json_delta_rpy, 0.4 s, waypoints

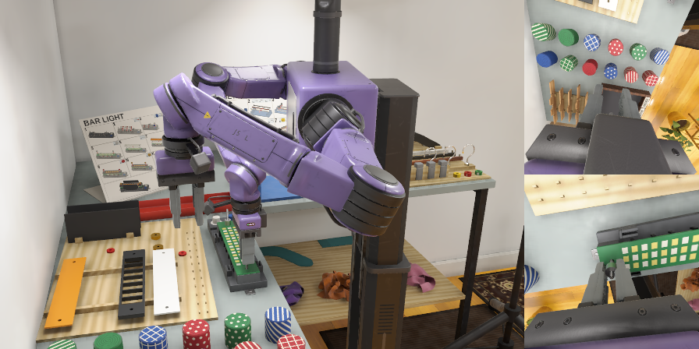R 248 156 902, 0 0 -100, 20 -98 0, 17. L 353 421 1132, 1 0 -100, -98 -21 0, 28. Base. Camera 254 1282 1540, -4 -93 -36, -100 4 -1

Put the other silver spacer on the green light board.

{"right": {"position": {"x": 1.0, "y": -0.3, "z": -13.0}, "rotation": {"roll": 0.0, "pitch": -0.1, "yaw": -0.2}, "grip": 0.00}, "left": {"position": {"x": 0.1, "y": -0.1, "z": 0.0}}, "base": {"forward": 0.0, "left": -0.1, "turn_left": 0.0}}
